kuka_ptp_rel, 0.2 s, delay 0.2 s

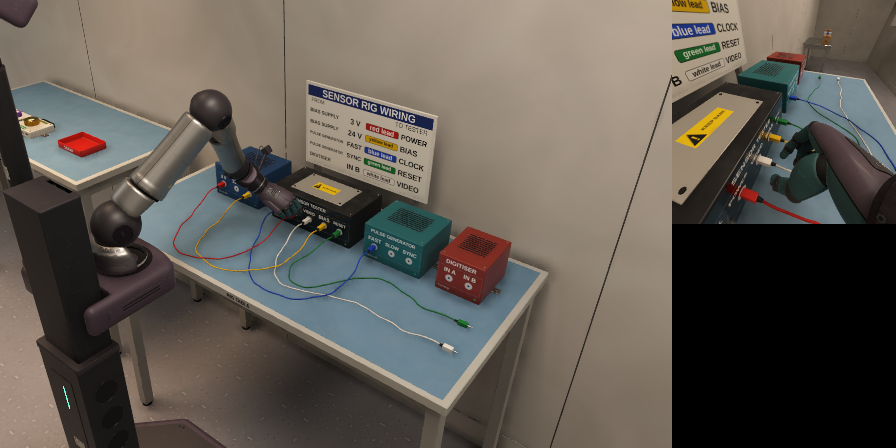R joints 20 48 33 102 82 -59 -4, 624 -71 100, 54 0 -84, 0 -100 0, 14, tips 15 27 124, 16 68 125, 7 44 70, -10 40 62, -22 39 56. Torso joints 759. Base. Camera -628 -1135 1077, 69 49 -53, 60 -80 3

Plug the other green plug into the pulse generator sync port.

PTP_REL {A1 2.12, A2 -0.11, A3 -1.29, A4 -1.05, A5 3.28, A6 -1.98, A7 1.80}
GRIP(13.6)
SET_middle({middle_x 0.0, middle_y 0.6, middle_z 1.3})
SET_ring({ring_x 0.4, ring_y 0.0, ring_z 1.5})
SET_little({little_x 0.7, little_y 0.0, little_z 1.7})
